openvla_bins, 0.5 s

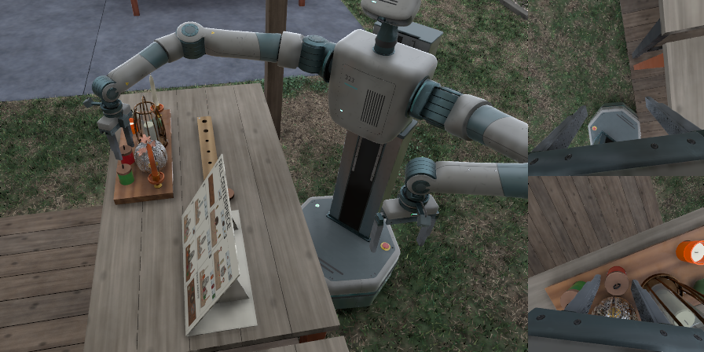R -512 -95 1498, -1 72 70, 34 -65 68, 67. L 371 189 1135, 0 73 69, -99 11 -11, 128. Base. Camera 1065, 2 -72 -70

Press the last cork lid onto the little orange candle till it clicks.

130 105 106 128 128 128 134 129 128 128 128 128 128 254 128 128 128
